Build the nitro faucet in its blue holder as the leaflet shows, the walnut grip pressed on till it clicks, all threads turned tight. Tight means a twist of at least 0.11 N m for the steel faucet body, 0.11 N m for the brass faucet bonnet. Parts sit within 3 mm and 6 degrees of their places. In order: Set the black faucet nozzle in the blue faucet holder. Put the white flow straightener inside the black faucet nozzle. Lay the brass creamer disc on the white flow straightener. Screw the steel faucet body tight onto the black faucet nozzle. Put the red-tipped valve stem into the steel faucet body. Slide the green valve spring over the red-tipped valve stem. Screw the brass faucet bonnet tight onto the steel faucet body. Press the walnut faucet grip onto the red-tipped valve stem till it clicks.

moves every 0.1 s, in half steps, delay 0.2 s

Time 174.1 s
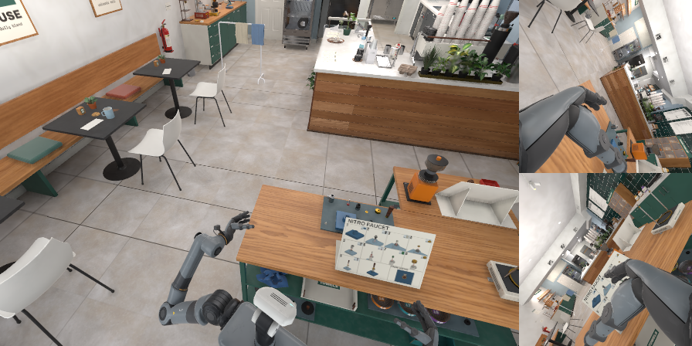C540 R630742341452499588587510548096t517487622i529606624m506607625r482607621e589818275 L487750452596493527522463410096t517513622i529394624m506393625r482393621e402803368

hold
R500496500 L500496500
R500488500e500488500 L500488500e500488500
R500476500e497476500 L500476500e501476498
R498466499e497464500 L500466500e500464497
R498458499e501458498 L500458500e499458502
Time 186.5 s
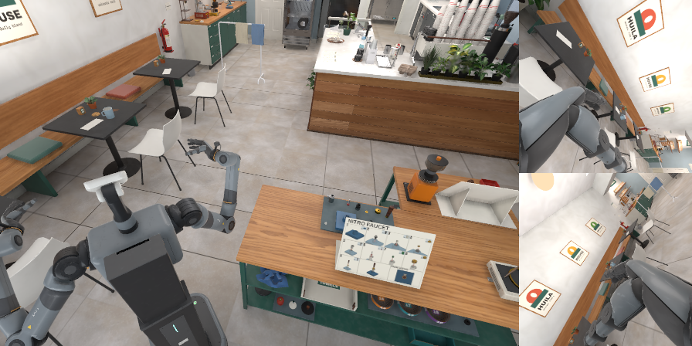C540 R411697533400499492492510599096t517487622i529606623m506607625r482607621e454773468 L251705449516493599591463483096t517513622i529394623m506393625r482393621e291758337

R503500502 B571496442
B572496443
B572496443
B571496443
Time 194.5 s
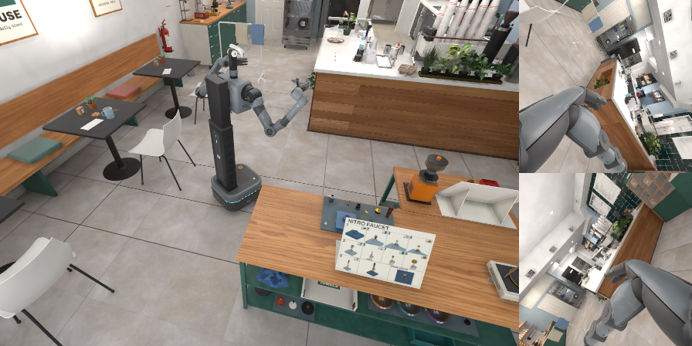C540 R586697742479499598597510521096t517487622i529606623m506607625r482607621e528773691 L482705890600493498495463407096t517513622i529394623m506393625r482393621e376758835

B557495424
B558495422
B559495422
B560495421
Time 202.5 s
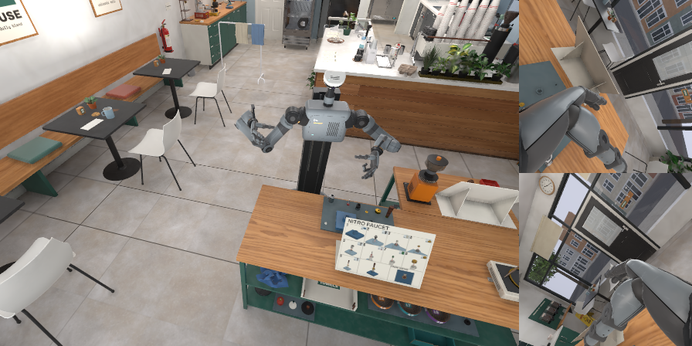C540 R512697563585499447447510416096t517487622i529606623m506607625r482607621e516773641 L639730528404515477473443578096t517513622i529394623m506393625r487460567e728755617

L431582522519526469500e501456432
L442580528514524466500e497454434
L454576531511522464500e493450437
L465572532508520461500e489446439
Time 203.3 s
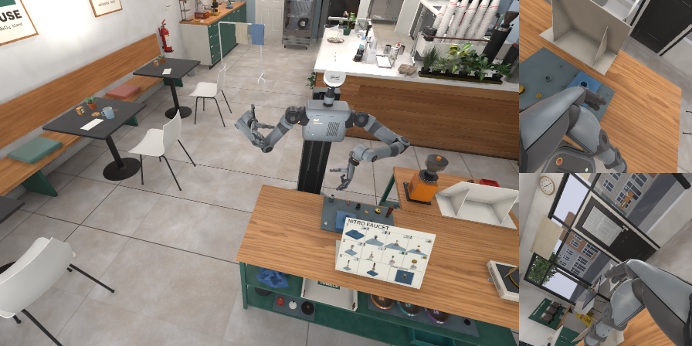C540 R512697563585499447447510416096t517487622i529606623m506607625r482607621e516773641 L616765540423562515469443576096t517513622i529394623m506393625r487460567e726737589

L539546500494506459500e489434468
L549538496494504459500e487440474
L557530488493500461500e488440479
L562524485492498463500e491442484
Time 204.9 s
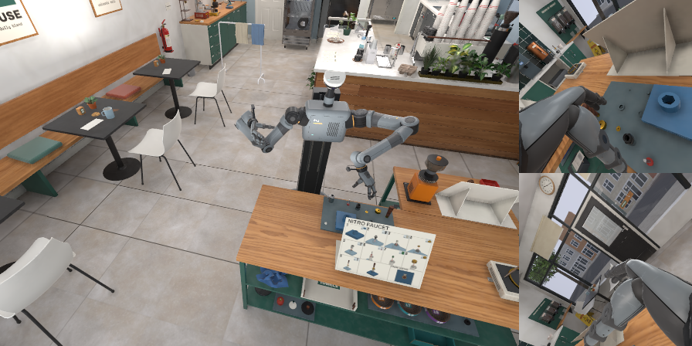C540 R512697563585499447447510416096t517487622i529606623m506607625r482607621e516773641 L659781531499600500436499577096t517513622i529394623m506393625r487460567e720695578

hold
hold
L500514500t500498501i500501501m500502500
L502530501t500493502i499507501m500507500
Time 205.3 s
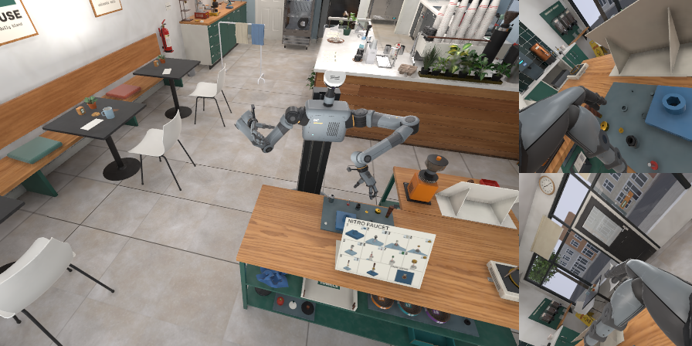C540 R512697563585499447447510416096t517487622i529606623m506607625r482607621e516773641 L661781531500600500436500577096t517513622i529394623m506393625r487460567e720695578

L503544502500498500500t500489502i499512501m500512500
L504552501t500490501i499514500m500512500
L504544501t500488500i499512500m500512500
L502530501500500500500t500490500i499512500m500512500
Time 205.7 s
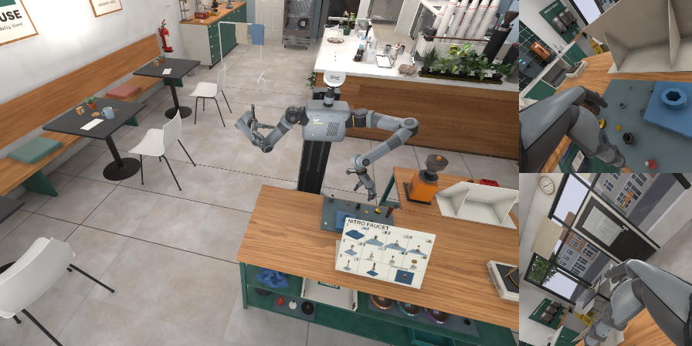C540 R512697563585499447447510416096t517487622i529606623m506607625r482607621e516773641 L661788531500600500435500576084t517504624i528405625m506403625r487460567e719697576

L502514501t500490500i499513500m500512500
Lt500489500i499512500m500512500
Lt500490500i499510500m500512500
Lt500491500i500505500m500505500
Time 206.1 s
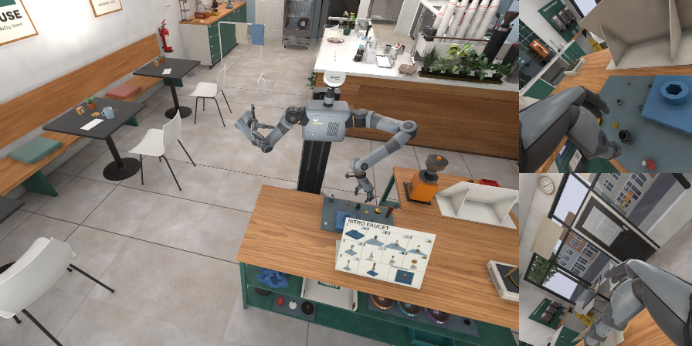C540 R512697563585499447447510416096t517487622i529606623m506607625r482607621e516773641 L661794531500600500435500576055t517491624i526421625m506418625r487460567e718701574

Lt500491500i500503500m500505500
Lt500499500i500503500
Lt500495499i500505499m500506499r500500498
Lt500499500i500501500m500501500r500500501
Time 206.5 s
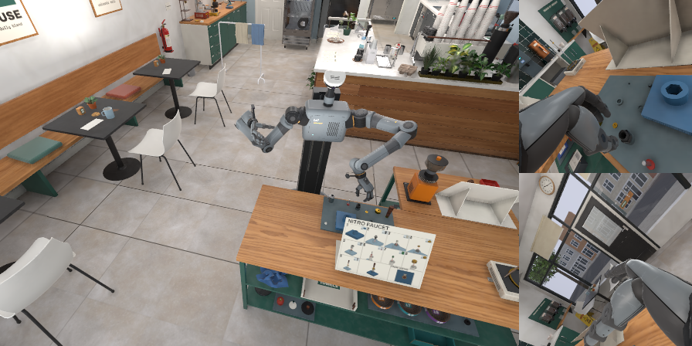C540 R512697563585499447447510416096t517487622i529606623m506607625r482607621e516773641 L661794531500600500435500576034t517480624i526429625m506428625r487460567e718701574

L500502500t500494499i500501500m500502500r500500499
L499516502t500499500i500498500m500499500r500500501
L497530500i500498500m500499500
L497544500
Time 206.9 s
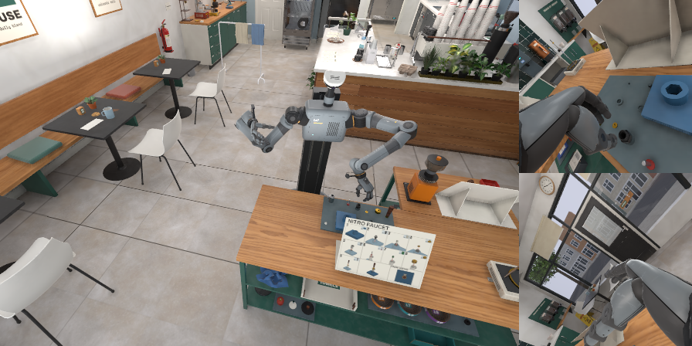C540 R512697563585499447447510416096t517487622i529606623m506607625r482607621e516773641 L661795531500600500435500576028t517476623i526431624m506431624r487460566e718701574

L497550500
L497546500
L498538499
L500532500
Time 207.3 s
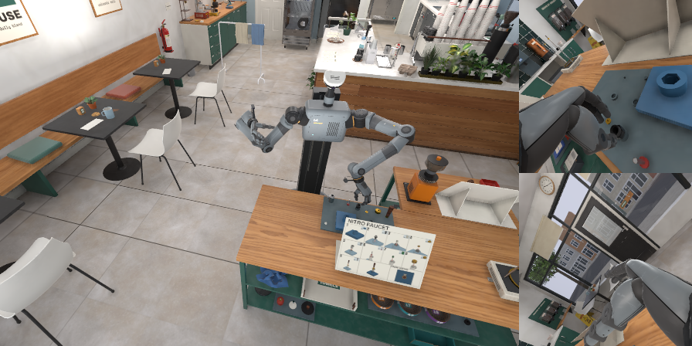C540 R512697563585499447447510416096t517487622i529606623m506607625r482607621e516773641 L661804531500600500435500576031t517477624i526429624m506429624r487460567e716706571

L502524501
L502514501
hold
hold
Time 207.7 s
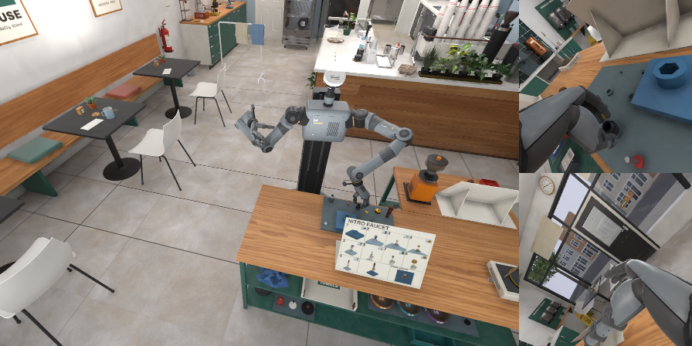C540 R512697563585499447447510416096t517487622i529606623m506607625r482607621e516773641 L661811531500600500435500576031t517477624i526429624m506429624r487460567e714710570

Lt500497500i500502500m500502500
Lt500492500i499508500m500508500
Lt500497500i500503500m500503500
Lt500495499i500502499m500502499r500500499
Lt500491498i500503499m500503499r500500497
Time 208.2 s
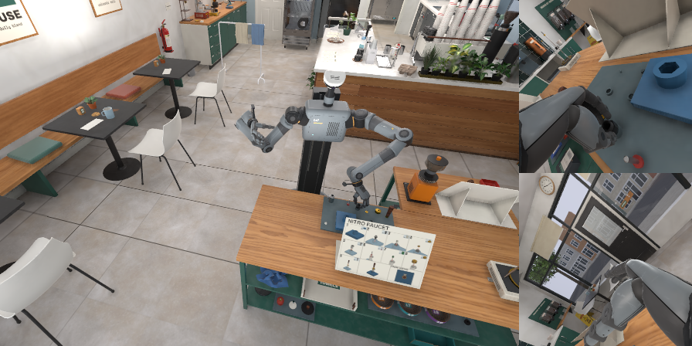C540 R512697563585499447447510416096t517487622i529606623m506607625r482607621e516773641 L661811531500600500435500576021t517472624i525434625m506434625r487460567e714710570

Lt501490497i500505499m500505498
Lt501493498m500504499r500500497
Lt501493498m500504499r500500497
Lr500500497
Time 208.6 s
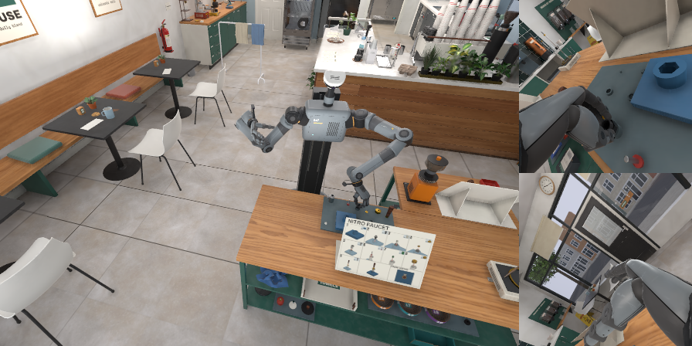C540 R512697563585499447447510416096t517487622i529606623m506607625r482607621e516773641 L661811531500600500435500576016t517468623i525435624m506435624r487460564e714710570

Lr500500497
Lr500500497
L500498500
L500486500r500499498
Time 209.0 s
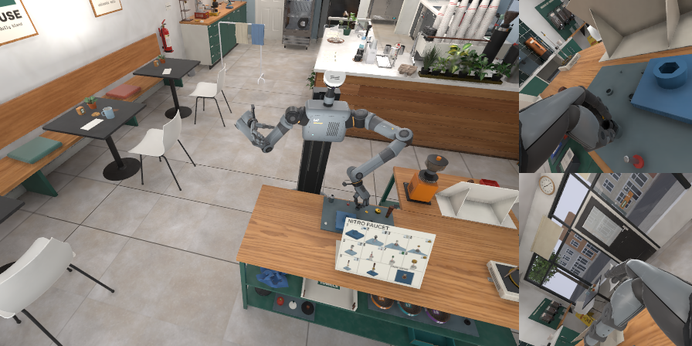C540 R512697563585499447447510416096t517487622i529606623m506607625r482607621e516773641 L661811531500600500435500576016t517468623i525436624m506436624r487460560e714710570

L500474500
L498466499500496500500
L493464495500490500500r500499499e497478498
L481464482500484500500
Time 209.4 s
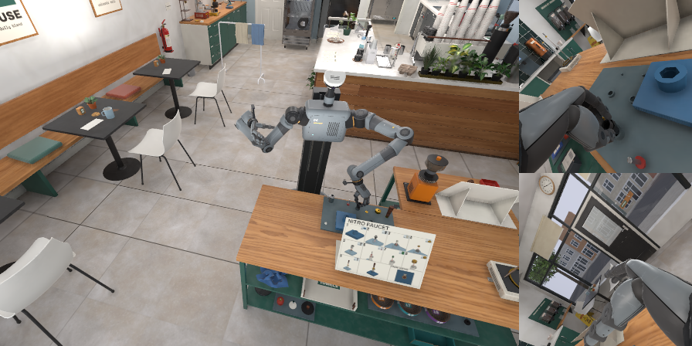C540 R512697563585499447447510416096t517487622i529606623m506607625r482607621e516773641 L661807531500600500435500576016t517468623i525436624m506436624r487459558e714708570

L466466464500478500500
L449472447500474500500
L435476435500474500500
L430480429500476500500
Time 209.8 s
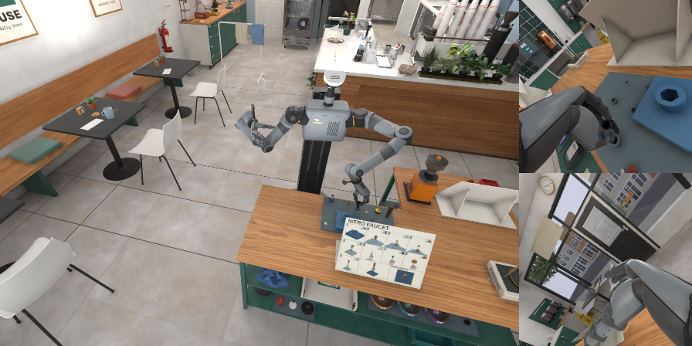C540 R512697563585499447447510416096t517487622i529606623m506607625r482607621e516772641 L655799525500600500425500566016t517468623i525436624m506436624r487458557e711706567

L430482429500476500500
L439484438500476500500
L451486451498476499500
L468490465497476500500
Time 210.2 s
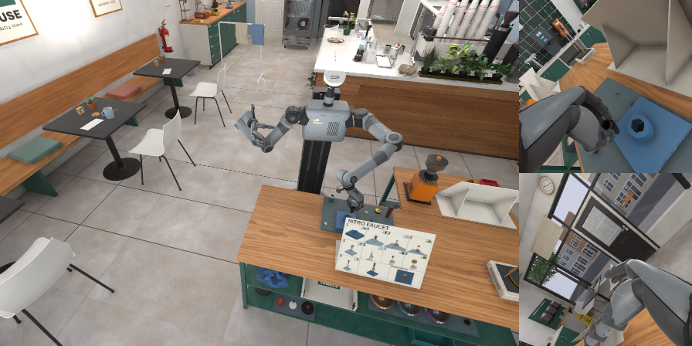C540 R512697563585499447447510416096t517487622i529606623m506607625r482607621e516772641 L640795510500600501414500550016t517468623i525436624m506436624r487458557e694710558

L480494479499476502500
L491498489499486502500
hold
hold
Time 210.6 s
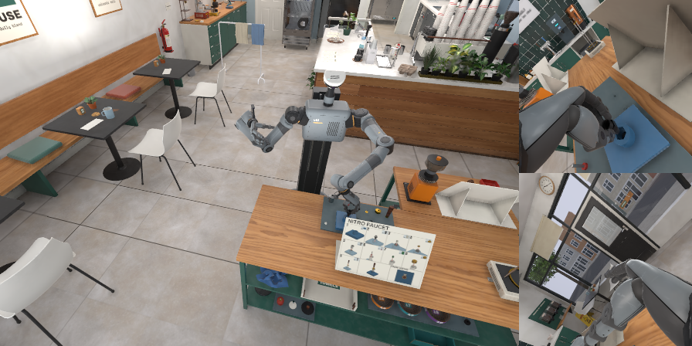C540 R512697563585499447447510416096t517487622i529606623m506607625r482607621e516772641 L633793503500600501406500534016t517468623i525436624m506436624r487458557e681713555

hold
hold
hold
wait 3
L500510503502500497500
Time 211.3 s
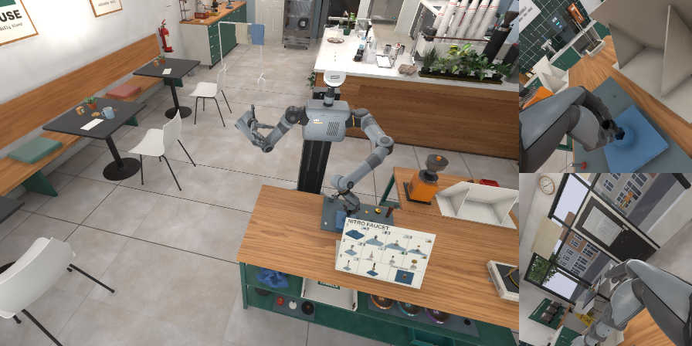C540 R512697563585499447447510416096t517487622i529606623m506607625r482607621e516772641 L633793503500600500406500534016t517468623i525436624m506436624r487458557e680713555

L500520503502500494500
L499526502502500494500
L498526499503500495500
L498526499502500497500
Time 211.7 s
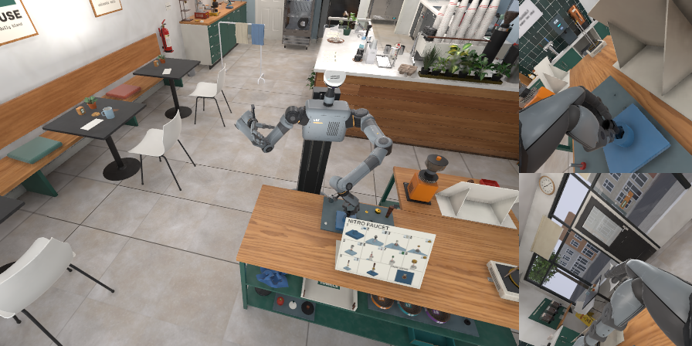C540 R512697563585499447447510416096t517487622i529606623m506607625r482607621e516772641 L633796504502600501406502534016t517468623i525436624m506436624r487458557e679715554

L500524500t500494499m500505498r500499499
L502522501
L502518501
L500510500t500492498i500504499
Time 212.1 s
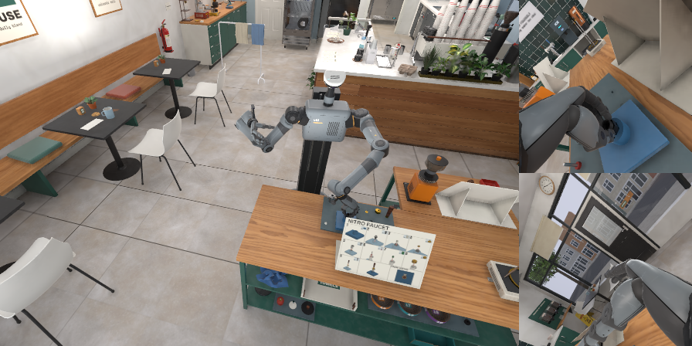C540 R512697563585499447447510416096t517487622i529606623m506607625r482607621e516772641 L633802504504600503406503534016t517468623i525436624m506436624r486457557e675718554

L500502500
hold
hold
L500504500
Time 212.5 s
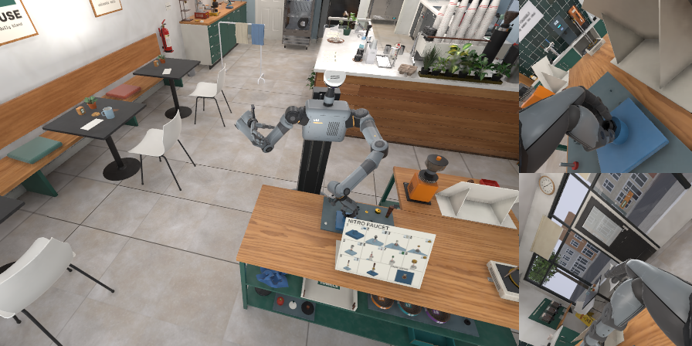C540 R512697563585499447447510416096t517487622i529606623m506607625r482607621e516772641 L633804504504600503406503534016t516468623i525436624m506436624r486457556e675719554

L500508500
hold
L500502500
hold
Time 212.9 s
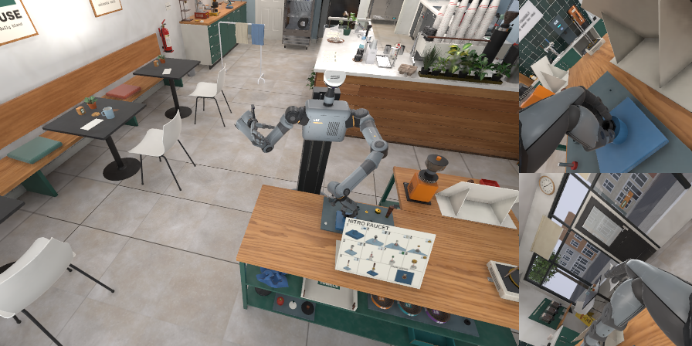C540 R512697563585499447447510416096t517487622i529606623m506607625r482607621e516772641 L633805504504600503406503534016t516468623i525436624m506436624r486457556e675720554

hold
Lt501496499i500502500m500503499
Lt500501500i500501500m500501500
Li500499500m500499500
Lt500502500i500498500m500498500
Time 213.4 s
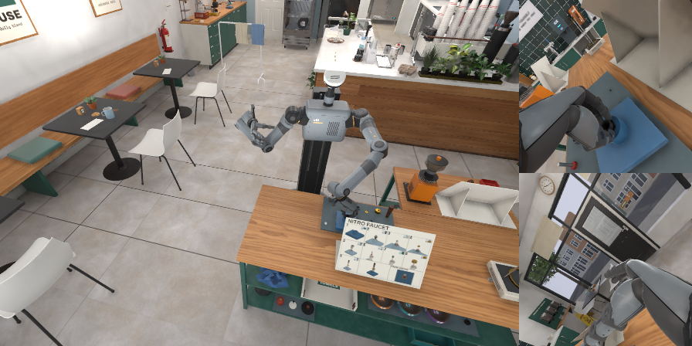C540 R512697563585499447447510416096t517487622i529606623m506607625r482607621e516772641 L633805504504600503406503534016t516468623i525436624m506436624r486457556e675720554

Lt500502500i500498500m500497500
Lt500504500i500497500m500497500
Lt500506501i500497500m500497500
Li500498500
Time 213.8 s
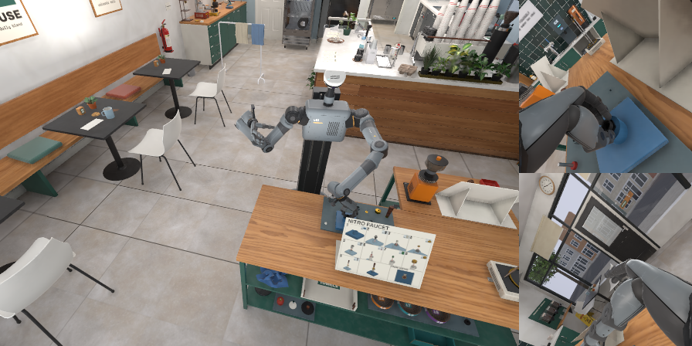C540 R512697563585499447447510416096t517487622i529606623m506607625r482607621e516772641 L633805504504600503406503534020t516470623i525434624m506433624r486457556e675720554

Lt500505500i500500499
Li500499500m500499500r500502504
Lt500501500
Lr500501505
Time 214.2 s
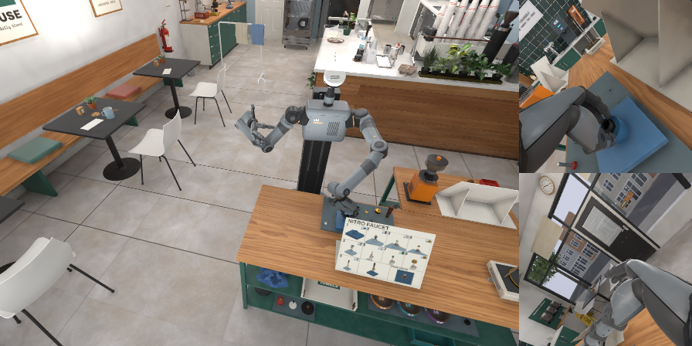C540 R512697563585499447447510416096t517487622i529606623m506607625r482607621e516772641 L633805504504600503406503534028t516476623i525432624m506431624r486457556e675720554

Li500499500r500501505
Lt501500500r500501505
Lt501501500r500501504
hold
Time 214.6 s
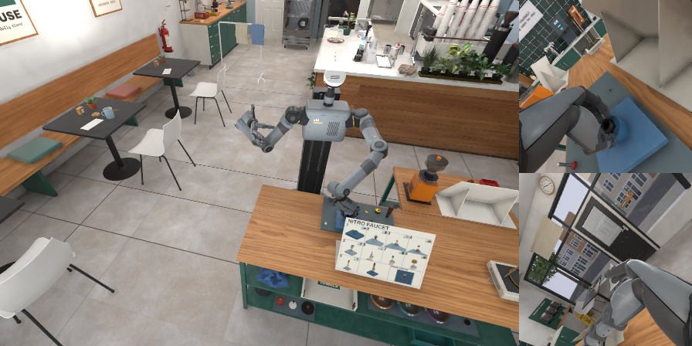C540 R512697563585499447447510416096t517487622i529606623m506607625r482607621e516772641 L633805504504600503406503534030t516476623i526430624m506430624r487459563e675720554

hold
Lt500501500i500498501
Lt500508502i501489503m500507496
Lt500521501i502478502m500521479
Lt500529499i503474499m500525460r500500501
Lt500526497i502477497m500519461
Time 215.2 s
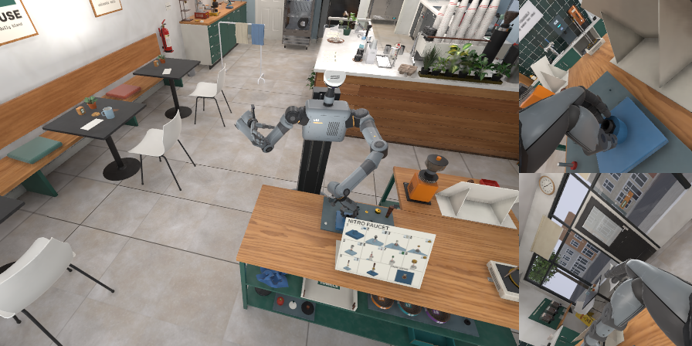C540 R512697563585499447447510416096t517487622i529606623m506607625r482607621e516772641 L633805504504600503406503534034t517480624i526426626m506432623r487460566e675720554

Lt500516497m500508473
Lm500502491
Lm500500495
hold
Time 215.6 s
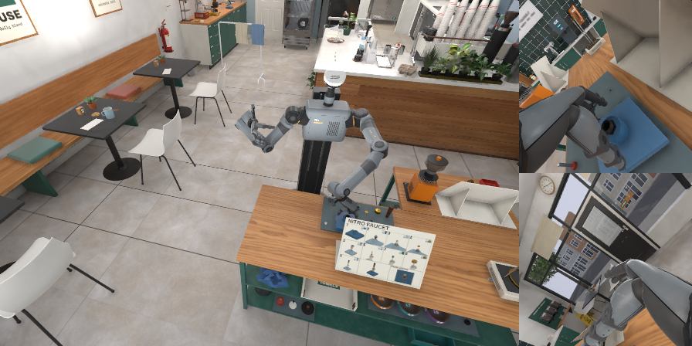C540 R512697563585499447447510416096t517487622i529606623m506607625r482607621e516772641 L633805504504600503406503534067t517510623i529396624m506456580r487460567e675720554

hold
L500486500t500491501i499506501
L497474500498498499500t500486502i499512501
L489470505490490503500t500484501i499514501
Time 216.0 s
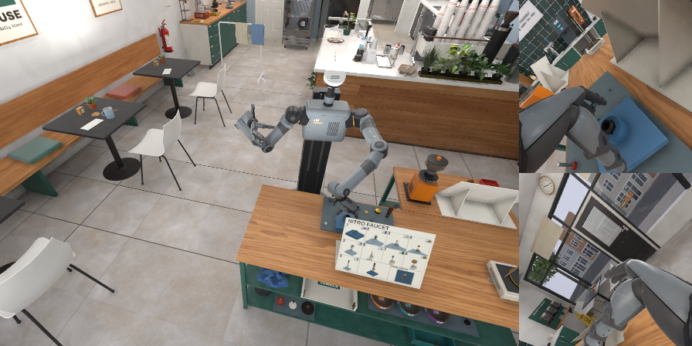C540 R512697563585499447447510416096t517487622i529606623m506607625r482607621e516772641 L633805504504600503406503534070t517512622i529395624m506456575r487460567e675720554

L480474511480480508500t500486500i499512500
L470482515474476509500t500488500i499511500
L460492516474474509500t500487500i499511500
L455500515474474509500t500487500i499511500
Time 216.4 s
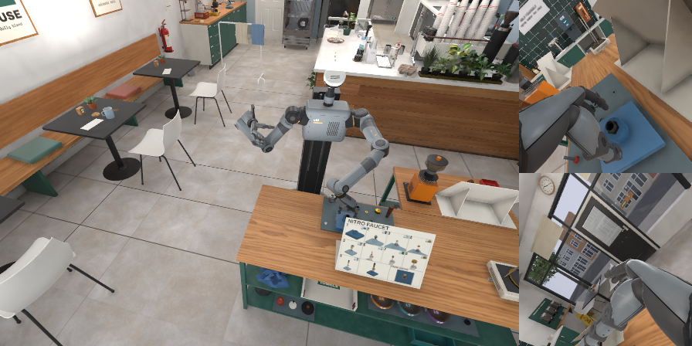C540 R512697563585499447447510416096t517487622i529606623m506607625r482607621e516772641 L631799504502600495404503526045t517495624i527411625m506456575r487460567e675717554

L454506517474476509500t500490500i499512500
L454508517473476511500t500493500i499512500
L457508516473474511500t500493500i500506500
L457510516474474509500t500498500i500506500
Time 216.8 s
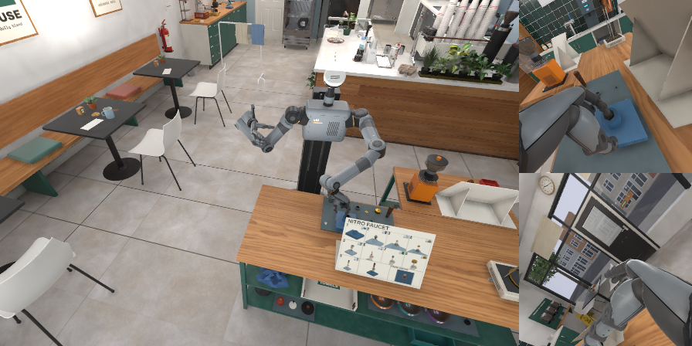C540 R512697563585499447447510416096t517487622i529606623m506607625r482607621e516772641 L621799507498597475400500507022t517480624i526425625m506456575r487460567e670719554

L454512517474476509500t500497500
L455514515473476511500t500499499i500503499
L458516515475476512500t500494499i499507498m500500499r500500498
L461522514474476509500t500501500i500501500m500499500r500499500
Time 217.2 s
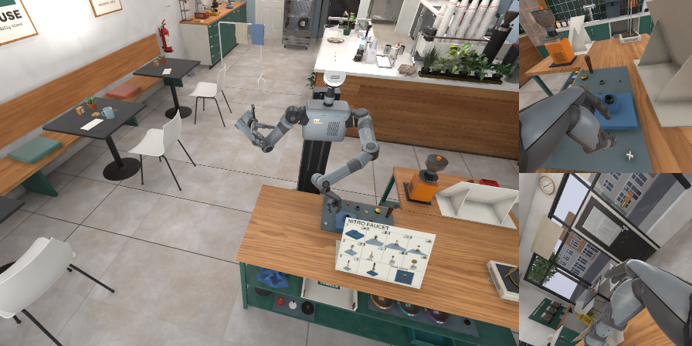C540 R512697563585499447447510416096t517487622i529606623m506607625r482607621e516772641 L611801510498590455401492488013t517475624i525434625m506456575r487460567e662724555

L465528515474476509500t500497499i500504499m500500499r500500499
L476528510473476511500t501492498i500507498m500500497r500500497
L488524504476476510500t500500501i500497501m500500501r500500501
L496514502487486505500
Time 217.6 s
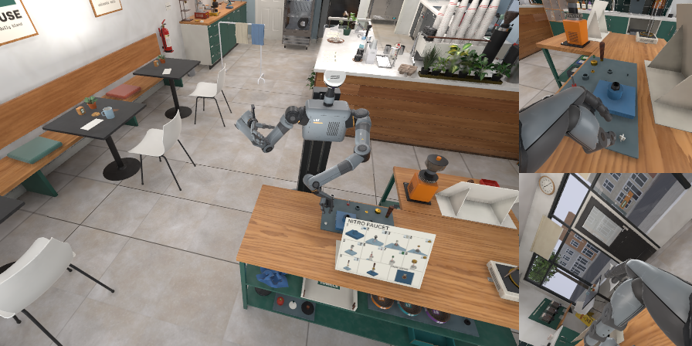C540 R512697563585499447447510416096t517487622i529606623m506607625r482607621e516772641 L603805513502579439406481472009t517472623i525438624m506456574r487460566e652729558

L499504502496496502500m500500502r500500502
hold
hold
hold
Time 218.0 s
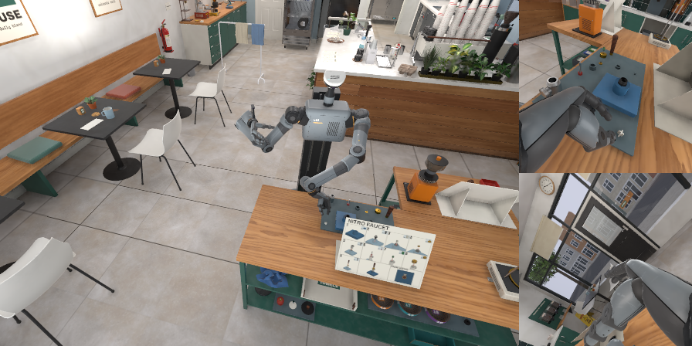C540 R512697563585499447447510416096t517487622i529606623m506607625r482607621e516772641 L601808513506572430411473464010t517472624i525436625m506456575r487460567e648732560

L503508492
L504518483
L504526476
L505528472
L504526473
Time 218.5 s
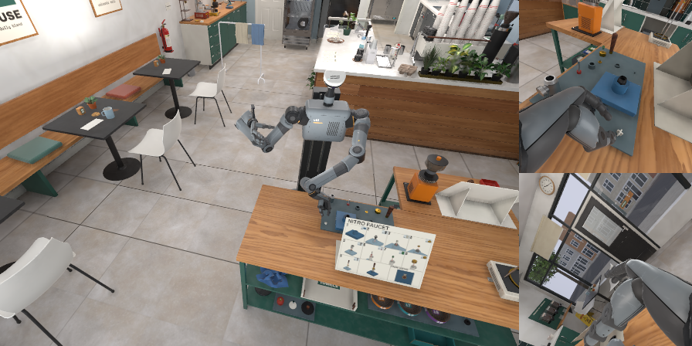C540 R512697563585499447447510416096t517487622i529606623m506607625r482607621e516772641 L602810511506572431411473464010t517472624i525435625m506456575r487460567e647733560

L503522478
L503518482
L502514487
L500508493
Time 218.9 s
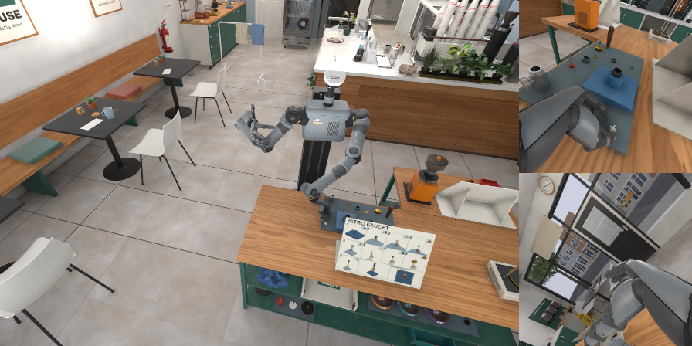C540 R512697563585499447447510416096t517487622i529606623m506607625r482607621e516772641 L602816506506572431411473464010t517472624i525435625m506456575r487460567e643736563

hold
hold
Lt500496500i500504500
Lt500493500i499506500
